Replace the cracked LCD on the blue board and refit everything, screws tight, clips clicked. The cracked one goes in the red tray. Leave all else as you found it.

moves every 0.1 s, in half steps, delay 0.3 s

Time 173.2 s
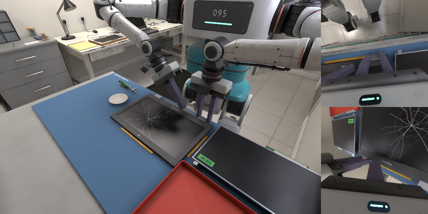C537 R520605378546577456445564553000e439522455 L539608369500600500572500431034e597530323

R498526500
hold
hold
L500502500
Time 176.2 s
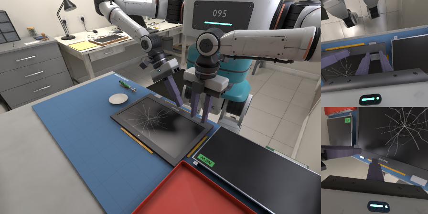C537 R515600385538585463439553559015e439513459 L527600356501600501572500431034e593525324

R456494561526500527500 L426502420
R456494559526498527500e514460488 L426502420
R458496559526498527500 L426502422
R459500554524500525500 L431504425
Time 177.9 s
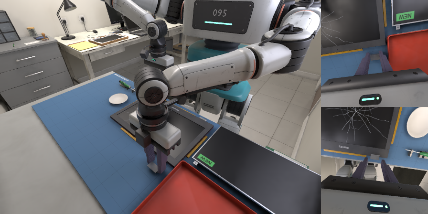C537 R495603411501600500428501569049e442503455 L492609319500600500572500430034e564533340

hold
hold
hold
hold
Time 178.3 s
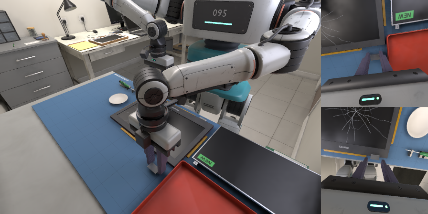C537 R495603411501600500428501569049e442503455 L492609318500600500572500431042e564533340

L500496500
L500470502
L501448510501500504460
R500500500500500502500 L506454544507500509460
L514472581516500516460
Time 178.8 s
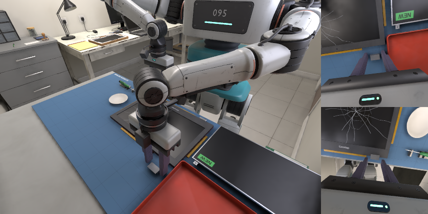C537 R495603411501600500428501569049e442503455 L492608318500600500572500430050e564532339

L519488600521500519500
L520496608523500521467
L518502611523500521500
L518502609523500521500
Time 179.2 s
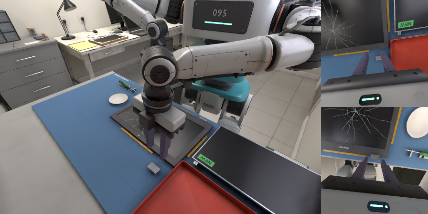C537 R495603411500600500428500569049e443503454 L494599330491599507571511431022e577529331

L518500609523500519500
L518500609523500521500
L518500611523500521500e541530492
R500502500 L518498609523500521500e538528495
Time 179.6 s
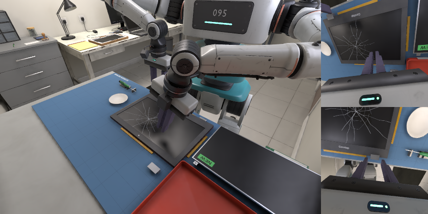C537 R495603411500600500428500569049e442503454 L498599354476594522568533434000e590535325

R500516500e495520495 L519498606521502521500
R500530498e491538491 L519502600521502519500
R500530498e493534491 L513520575516500514500
R500524500500502500460 L509540545509500509500
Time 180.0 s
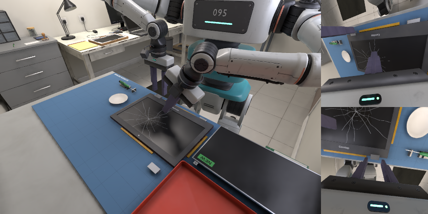C537 R495603411500600500428500569049e442505453 L502598378461585536561553441000e598542324

R500512500500502500460 L503540520
R500504500500500500460 L501532506
L500526500
L500526500
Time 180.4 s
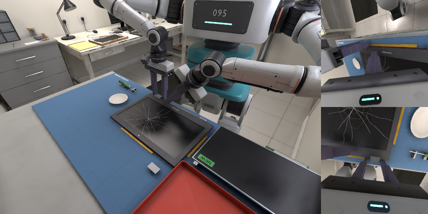C537 R495609411500600500428500570049e441510452 L505604392454577544555564447000e601549325

L500528500500500498500
hold
R498500500500500500460
R500500498500500500490
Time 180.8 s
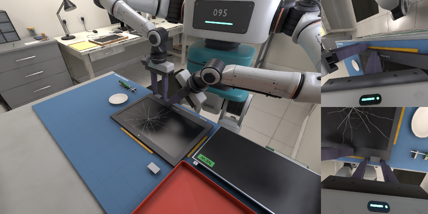C537 R496609411500600500428500570049e441510452 L505606392452576545554565447000e602551326

R500500498500500500490
R500500498500500500490
hold
hold
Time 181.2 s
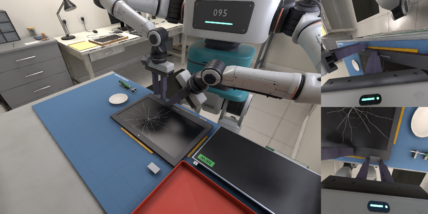C537 R495609411499600500428499570033e441510451 L505606392452575545554566447000e603551326

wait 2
R500496498
R500490498
R500486498
R500482498
R498492498
hold
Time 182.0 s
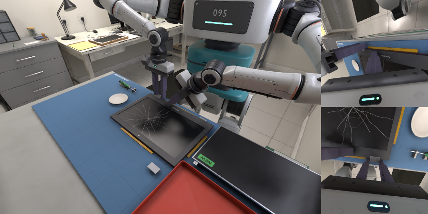C537 R496608411499600500428499570033e441509452 L505606392452575545554566447000e603551326

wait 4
R496502501
hold
hold
hold
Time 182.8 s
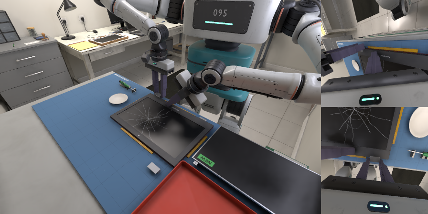C537 R495607411499600500428499570033e441508453 L505606392452575545554566447000e603551326

R486482486 L500506500
R469466470 L500488500
R448472447 L500476500
R433490429 L500470498
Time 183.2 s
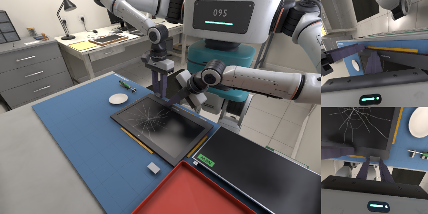C537 R494605410499600500428499570033e441508454 L505606392453576545554565447000e602551326

R428500420e503500479 L500482498
R431502415e507498467 L500494498
R437500412
R440500410
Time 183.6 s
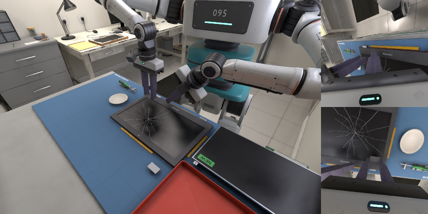C537 R481602396500600501428500570033e441507453 L505601392454577545555564447000e601548325

R442500407
R444502405
R444500405e523516434
R446504409e527516435
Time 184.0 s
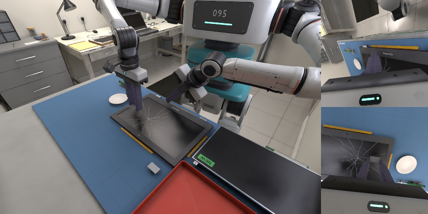C537 R468602376500600501428499569033e444509443 L505601392454577545555564447000e601548325

R459522429
R473540455
R485540478
R495530493
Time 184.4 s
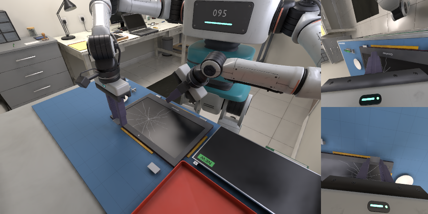C537 R457604358500600501428500569033e449514429 L505601392454577544555564447000e601548325

R500516500
hold
hold
hold
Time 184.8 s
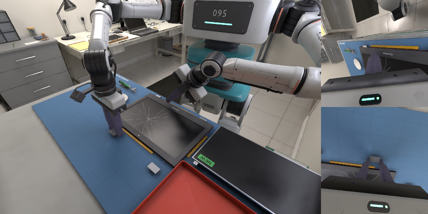C537 R455610355499600500428500570033e450518426 L505601392454577545555564447000e601548325

hold
L500500502
hold
hold
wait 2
